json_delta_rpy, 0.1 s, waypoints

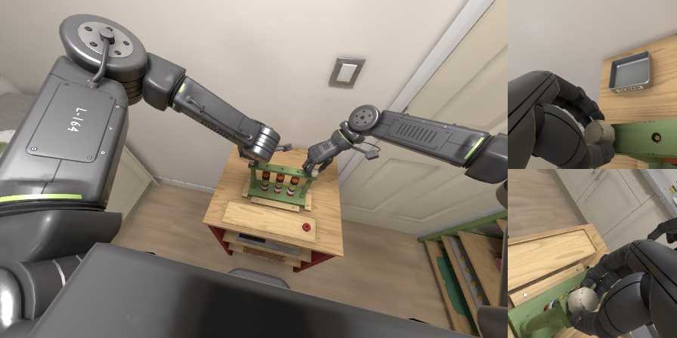R 483 -114 1009, 0 -1 -100, -42 91 -1, 21, tips 13 23 105, 20 57 105, 4 55 105, -8 36 47, -19 35 43. L 486 94 1008, -1 -1 -100, -84 -54 1, 21, tips 13 -22 104, 19 -55 105, 5 -56 105, -9 -36 47, -18 -35 43. Base. Head 12 54. Camera 126 15 1469, 57 12 -81, 21 -98 0

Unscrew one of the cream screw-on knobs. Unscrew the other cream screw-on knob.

{"right": {"position": {"x": -1.2, "y": 0.0, "z": 0.1}, "rotation": {"roll": 0.4, "pitch": 0.3, "yaw": 39.0}, "grip": 0.09, "thumb": {"thumb_x": 0.6, "thumb_y": 13.9, "thumb_z": -3.8}, "index": {"index_x": -1.6, "index_y": -7.2, "index_z": -2.1}, "middle": {"middle_x": 0.2, "middle_y": -6.9, "middle_z": -2.4}, "ring": {"ring_x": -0.1, "ring_y": -0.7, "ring_z": -0.4}, "little": {"little_x": 0.5, "little_y": -0.9, "little_z": 0.1}}, "left": {"position": {"x": 0.0, "y": -0.9, "z": 0.8}, "rotation": {"roll": 0.9, "pitch": -0.6, "yaw": 39.3}, "grip": 0.09, "thumb": {"thumb_x": 4.0, "thumb_y": -15.0, "thumb_z": -4.1}, "index": {"index_x": -0.7, "index_y": 8.0, "index_z": -2.1}, "middle": {"middle_x": -0.4, "middle_y": 5.7, "middle_z": -2.3}, "ring": {"ring_x": 0.7, "ring_y": 1.3, "ring_z": 0.4}, "little": {"little_x": 0.5, "little_y": 0.8, "little_z": 0.7}}, "base": {"forward": 0.2, "left": -0.6, "turn_left": 0.0}, "head": {"pan": -0.3, "tilt": -0.2}}
